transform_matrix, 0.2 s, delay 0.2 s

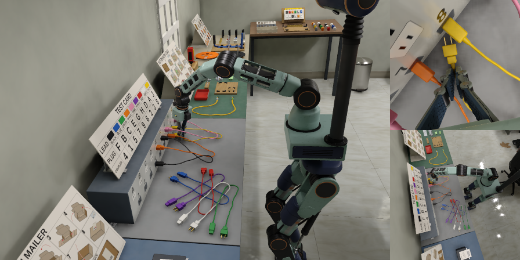R 639 -226 24, 12 -7 -99, -57 -82 -2, 5. Base. Camera 260 1380 968, 16 -86 -48, -99 -15 -7
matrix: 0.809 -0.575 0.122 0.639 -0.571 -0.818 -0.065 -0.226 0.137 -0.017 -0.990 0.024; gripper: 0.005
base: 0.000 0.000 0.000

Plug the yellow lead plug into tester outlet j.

matrix: 0.970 -0.205 0.131 0.606 -0.204 -0.979 -0.019 -0.242 0.132 -0.008 -0.991 0.025; gripper: 0.000
